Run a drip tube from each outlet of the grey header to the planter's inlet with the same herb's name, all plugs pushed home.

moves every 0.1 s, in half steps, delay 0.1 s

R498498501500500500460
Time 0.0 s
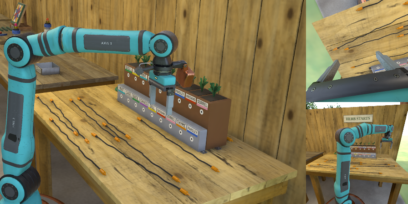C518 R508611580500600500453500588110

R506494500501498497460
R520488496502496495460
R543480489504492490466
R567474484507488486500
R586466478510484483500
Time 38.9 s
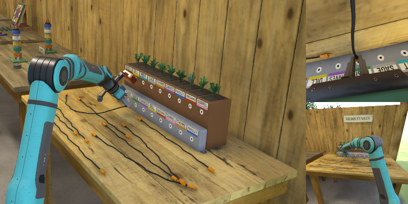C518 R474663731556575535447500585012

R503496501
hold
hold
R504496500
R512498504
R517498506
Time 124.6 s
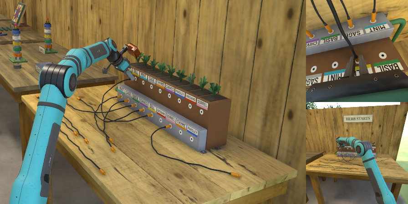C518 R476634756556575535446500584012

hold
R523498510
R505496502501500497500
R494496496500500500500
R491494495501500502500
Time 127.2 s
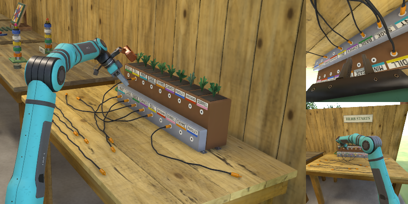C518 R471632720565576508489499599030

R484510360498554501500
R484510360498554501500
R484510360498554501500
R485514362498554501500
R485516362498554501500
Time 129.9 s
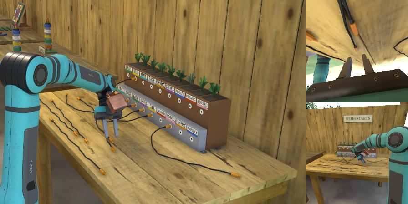C518 R461660625521576438595500532030

R508544471500494500500
R509546475
R507540480
R505532487
R503526490
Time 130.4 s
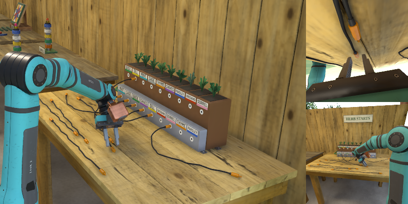C518 R463669620522575438594500534030

R500516494
hold
hold
hold
R499500498500500500470
hold
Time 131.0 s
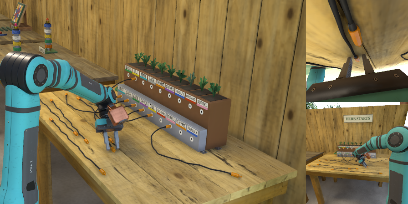C518 R463672620523575438594500534030

hold
hold
R502492499
R501478502
R504466509500494500500
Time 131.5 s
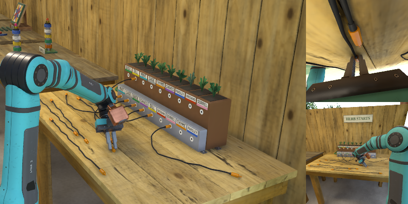C518 R463672620522575438594500534012

R506456521500486500500
R511452539500474500500
R518444560502464499500
R523436573502456499500
R525430583502452499500
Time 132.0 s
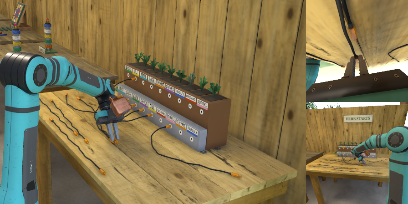C518 R465664625529575441590500545012

R528428586500450500500
R528428586499450498500
R526430586501450497500
R526432586502450499500
R527434588502450499500
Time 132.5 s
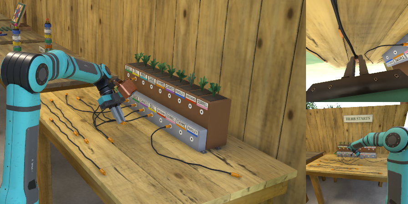C518 R471649644548575456567500574012

R526438591502448499500
R525444593502448499500
R523448594502450499500
R524452596502450499500
R523458599502450499500
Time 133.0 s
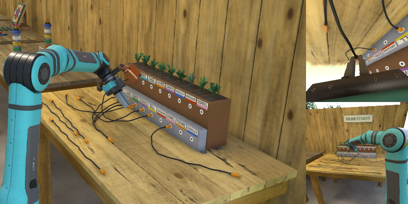C518 R476638663560576475538500593012

R522466601502448499500
R521470604502448499500
R520476606502450499500
R518480609502450499500
R519484611502450499500
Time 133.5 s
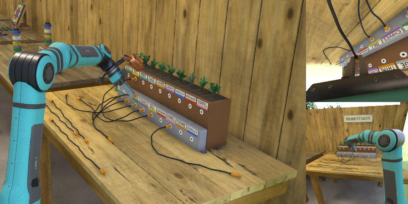C518 R480632684565576497504500600012

R519486611502448499500
R518488603502450499500
R517492595502452499500
R516494578502458499500
R516498560503466501500
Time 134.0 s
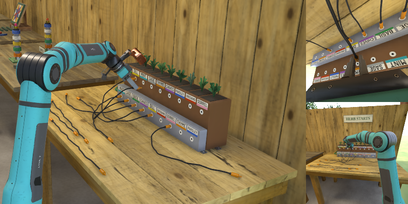C518 R483630705563575519470501595012

R520502550503472501500
R530510548503472501500
R536518546500474500500
R541518537500478500500
R537512526502484499500
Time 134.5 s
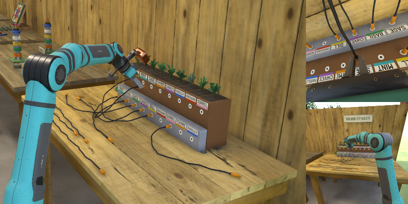C518 R489632717557576532451500587012

R531504518
R522502513
hold
hold
hold
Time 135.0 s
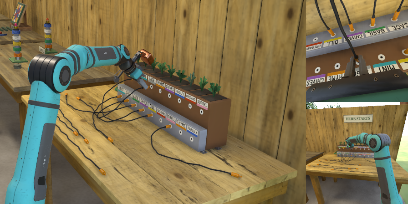C518 R494634720556575535447500585012

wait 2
R502494499
R504494500
R510494503
R510496504
R513496505
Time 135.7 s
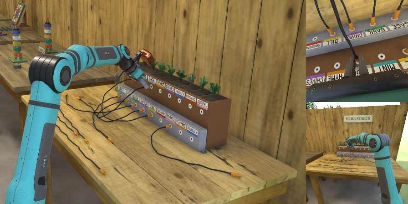C518 R495633721556575535447500585012

R514498507
R516498507
R518498508503500497500
R521496509504500494500
R520496507
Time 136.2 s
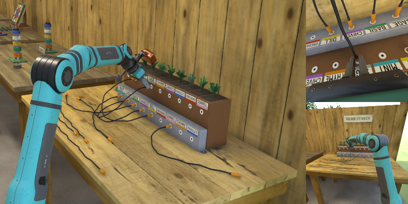C518 R497634722555576535447500585012

R523496508504500494500
R525498509
R519496505504500494500
R517496506
R504496500501500497500
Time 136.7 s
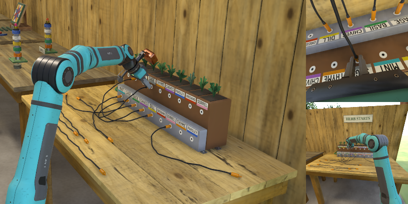C518 R498634723556575536446500584012

R493494494500500500500
R491494493498500501500
hold
hold
hold
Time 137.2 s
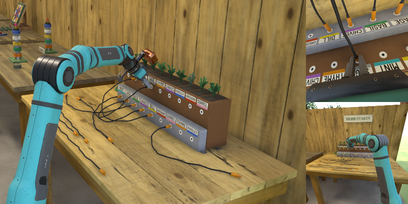C518 R498634723555575535446500584012

R498494494
R499494498
R499494498
R499494498500500500518
hold
hold
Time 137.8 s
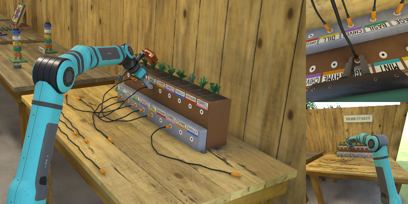C518 R498633723555576535446500584028

hold
R498496496
R489482489
R482470482500502500500
R477466475500506500500
R475472469500512500500
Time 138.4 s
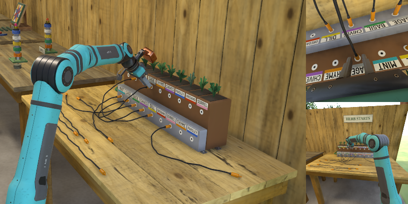C518 R497631722556575535447500585030

R471488456500524500500
R464498439500534500500
R457504420500544500500
R451510412500548500500
R450512408500552500500
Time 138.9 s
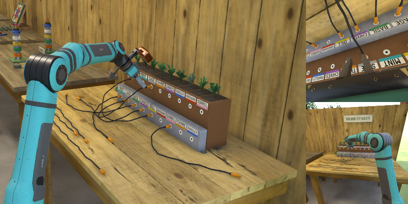C518 R491629713560576526461500592030

R450512408500552500500
R450514408500552500500
R450514408500552500500
R450516408498552501500
R450518408498552501500
